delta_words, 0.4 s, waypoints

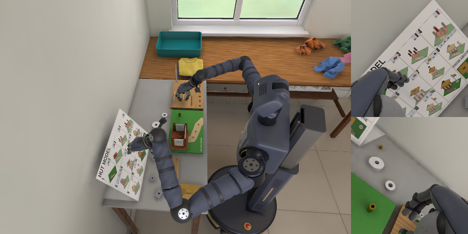R 14 1069 1042, -2 100 0, -100 -2 7, 20, tips 15 29 125, 24 64 125, 7 64 126, -10 41 66, -21 40 59. L -194 944 571, 0 100 0, 94 0 -33, 96, tips 15 12 123, 21 -106 124, 4 -106 125, -13 -107 122, -28 -104 102. Base. Camera 1187, -3 77 64, 100 4 0

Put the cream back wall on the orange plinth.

R down 16 away 81 cw 1 tipright 1 open 1t500500500i500500500m500500500r500500500l500500500 L right 0
